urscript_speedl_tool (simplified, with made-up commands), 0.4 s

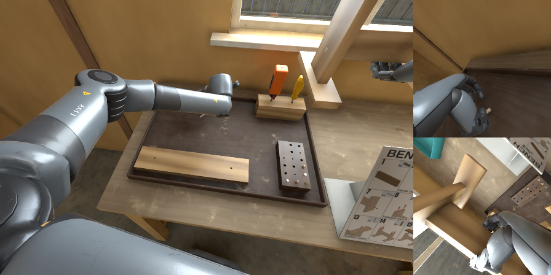R 443 217 416, 13 -1 99, 1 100 0, 63, tips 16 11 124, 28 90 125, 6 91 125, -17 91 121. L -16 589 584, 1 100 1, 71 0 -70, 7, tips 17 -30 107, 25 -63 109, 6 -44 75, -13 -40 67. Base. Camera 1464, 0 80 59, 100 0 0

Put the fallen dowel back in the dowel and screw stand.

right: speedl(in_tool([0.000, 0.000, 0.000, 0.00, 0.00, 0.00]), a=5)
right: rq_move(127)
right: set_thumb([0.004, 0.000, 0.001])
right: set_index([0.000, 0.000, 0.000])
right: set_middle([0.000, 0.000, 0.000])
right: set_ring([0.000, 0.000, 0.000])
left: speedl(in_tool([-0.014, 0.003, 0.051, 0.02, -0.01, 0.07]), a=5)
left: rq_move(237)
left: set_thumb([0.000, 0.000, 0.000])
left: set_index([0.000, 0.000, 0.000])
left: set_middle([0.000, 0.000, 0.000])
left: set_ring([0.000, 0.000, 0.000])
set_base([0.000, 0.000, 0.000])
